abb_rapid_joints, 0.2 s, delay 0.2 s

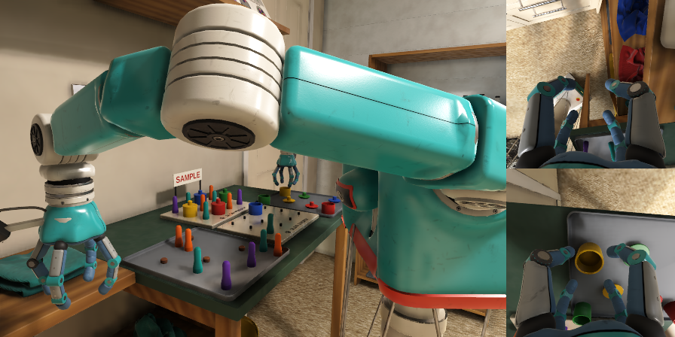R joints 67 109 -105 66 -54 64 27, 258 -774 61, 1 -1 -100, -39 92 -1, 64, tips 0 -39 123, 39 0 123, 0 39 123, -39 0 123. L joints 101 49 -100 71 -69 76 45, 575 244 112, 0 0 -100, 99 13 0, 60, tips 0 37 123, 37 0 123, 0 -37 123, -37 0 123. Torso joints 376. Base. Camera 289 676 363, 8 -98 -16, -100 -8 1
T_ROB_R: MoveAbsJ [67.2,109.4,-104.6,65.9,-53.6,63.9,26.6], vmax, fine, tool0;
T_ROB_R: g_MoveTo 63.9;
T_ROB_R: Set_thumb [0.0,-38.5,122.9];
T_ROB_R: Set_index [38.9,0.0,122.7];
T_ROB_R: Set_middle [0.0,38.8,122.8];
T_ROB_R: Set_ring [-38.5,0.0,122.6];
T_ROB_L: MoveAbsJ [100.6,48.5,-100.0,70.8,-68.6,75.8,45.1], vmax, fine, tool0;
T_ROB_L: g_MoveTo 59.8;
T_ROB_L: Set_thumb [0.0,36.6,123.2];
T_ROB_L: Set_index [36.6,0.0,122.9];
T_ROB_L: Set_middle [0.0,-36.6,123.1];
T_ROB_L: Set_ring [-36.7,0.0,123.2];
Set_torso [375.9];
Set_base [0.0,0.0,0.0];

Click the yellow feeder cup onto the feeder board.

T_ROB_R: MoveAbsJ [64.9,106.9,-105.8,64.2,-51.0,61.7,25.8], vmax, fine, tool0;
T_ROB_R: g_MoveTo 64.0;
T_ROB_R: Set_thumb [0.0,-38.2,123.0];
T_ROB_R: Set_index [38.8,0.0,122.8];
T_ROB_R: Set_middle [0.0,38.6,122.8];
T_ROB_R: Set_ring [-38.9,0.0,122.5];
T_ROB_L: MoveAbsJ [100.6,48.6,-100.0,70.9,-68.6,75.8,45.2], vmax, fine, tool0;
T_ROB_L: g_MoveTo 60.0;
T_ROB_L: Set_thumb [0.0,37.3,123.3];
T_ROB_L: Set_index [37.3,0.0,123.2];
T_ROB_L: Set_middle [0.0,-36.7,123.0];
T_ROB_L: Set_ring [-36.7,0.0,123.1];
